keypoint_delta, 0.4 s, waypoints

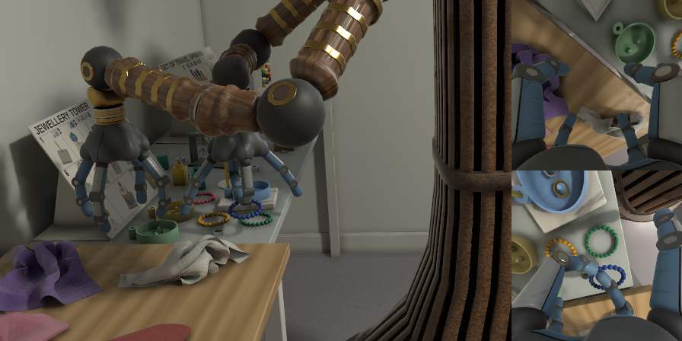R -75 509 1458, -1 100 2, 27 3 -96, 1, tips 0 -10 162, 127 0 171, 0 11 163, -128 0 170. L -303 453 1316, 0 100 -1, 29 1 96, 137, tips 0 78 179, 78 0 179, 0 -78 179, -78 0 179. Base. Camera 566, -3 29 96, 100 9 0

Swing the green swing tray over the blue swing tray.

R513435582511497517497500525t500502499i494500503m500496497r506500504 L528528587564500457438501542t500500500i500500500m500500500r500500500 B500500500
